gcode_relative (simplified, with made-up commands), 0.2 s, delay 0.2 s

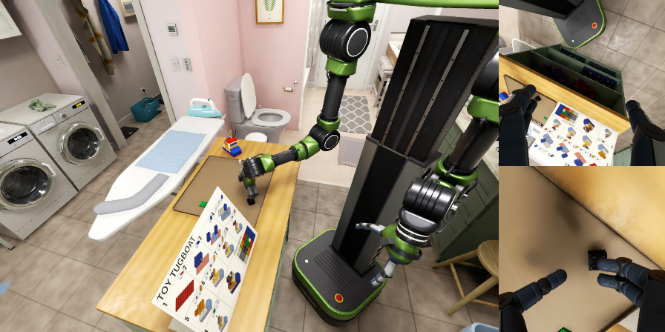R 417 -351 53, -1 -4 -100, 15 99 -4, 38, tips 0 -28 129, 12 27 130, -12 27 131. L 361 212 265, 4 -40 -92, 56 77 -31, 126, tips 0 75 145, 12 -74 147, -12 -74 147. Base. Camera 787 325 880, -37 -66 -65, -84 54 -6

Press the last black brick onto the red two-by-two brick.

T1 G91 G1 X0.2 Y0.2 Z-6.3 A0.0 B0.0 C0.0 S38.0
T2 G91 G1 X-0.4 Y0.1 Z0.1
